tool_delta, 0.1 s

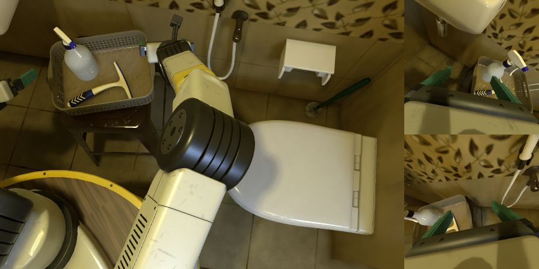R -112 868 522, -22 76 62, 98 15 16, 110. L -536 871 416, -1 72 69, 98 -14 16, 110. Camera 1215, 0 96 28, 100 0 0

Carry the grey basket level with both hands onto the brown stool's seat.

done
